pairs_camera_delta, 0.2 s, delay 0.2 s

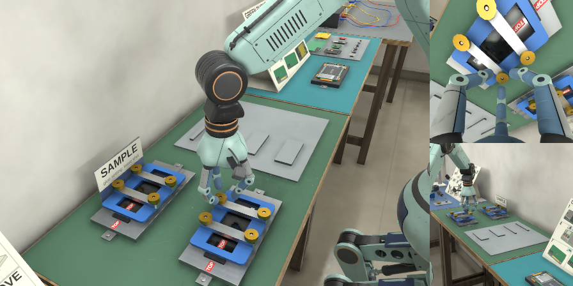R 16 100 715, 3 83 56, -98 -10 19, 34, tips 0 -25 147, 22 12 147, -22 12 146. Base. Camera 554, -2 -83 -56

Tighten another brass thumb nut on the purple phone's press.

position x=+19 y=+15 z=-32 rotation rx=-1.4 ry=-42.8 rz=-28.8 grip=+1 index index_x=-1 index_y=+0 index_z=+0 middle middle_x=+0 middle_y=+0 middle_z=+0 | base forward=+0 left=+0 turn_left=+0.0
